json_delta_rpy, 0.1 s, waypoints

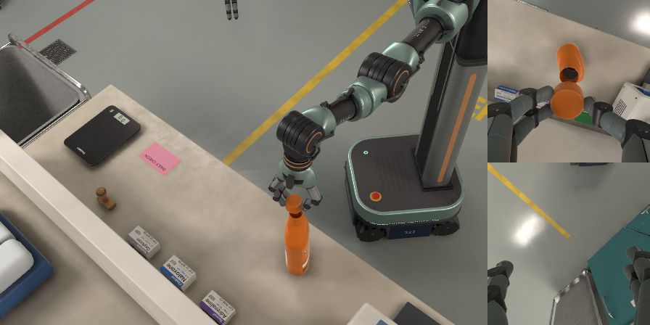R 657 -237 182, 0 0 -100, 0 100 0, 126, tips 0 -75 146, 12 74 147, -12 74 147. L 522 699 316, 7 3 -100, -86 50 -5, 32, tips 0 24 145, 12 -25 146, -12 -24 146. Camera 562 1378 1378, 5 -60 -80, -99 4 -10

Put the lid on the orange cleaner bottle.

{"right": {"position": {"x": -0.3, "y": -0.4, "z": -0.6}, "rotation": {"roll": 0.1, "pitch": -0.1, "yaw": 0.0}}, "left": {"position": {"x": 0.3, "y": -0.1, "z": -0.4}, "rotation": {"roll": 0.0, "pitch": -0.3, "yaw": -0.2}, "grip": 0.13, "thumb": {"thumb_x": 0.0, "thumb_y": -6.6, "thumb_z": -2.0}, "index": {"index_x": 0.0, "index_y": 6.2, "index_z": -2.0}, "middle": {"middle_x": 0.0, "middle_y": 5.9, "middle_z": -2.1}}}
